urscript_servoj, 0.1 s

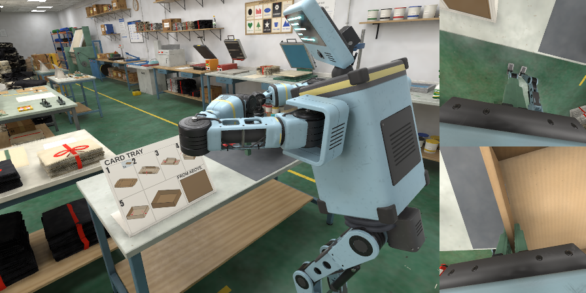R joints 109 18 -96 76 -90 83 47, 558 -85 939, 0 0 -100, 19 -98 0, 9. L joints 111 62 -84 139 97 -90 78, 326 223 1017, -1 -8 -100, 1 -100 8, 0. Torso joints 456. Base. Camera -381 927 1474, 72 -57 -40, -64 -77 -5
servoj([1.8980, 0.3211, -1.6718, 1.3329, -1.5685, 1.4554, 0.8255]) # right
rq_move(235) # right
servoj([1.9455, 1.0769, -1.4738, 2.4233, 1.6854, -1.5653, 1.3616]) # left
rq_move(255) # left
set_torso([0.456])
set_base([0.000, 0.000, 0.0000])

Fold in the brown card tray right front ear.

servoj([1.8834, 0.2743, -1.6721, 1.2260, -1.5789, 1.4458, 0.9971]) # right
rq_move(255) # right
servoj([1.9171, 1.0864, -1.4844, 2.4467, 1.6516, -1.5363, 1.3721]) # left
set_base([0.000, 0.000, -0.0001])
